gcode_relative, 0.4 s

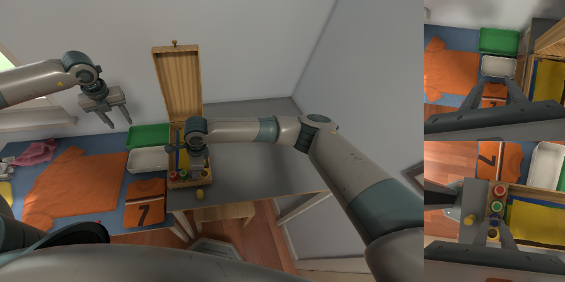R 418 139 68, -3 10 -99, 95 31 0, 27. L 525 471 196, 15 10 -98, 54 -84 0, 59. Base. Head 10 52. Camera 130 16 676, 60 10 -79, 17 -98 0

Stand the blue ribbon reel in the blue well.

T1 G91 G1 X0.6 Y-0.2 Z0.6 A0.0 B0.0 C0.0 S41.6
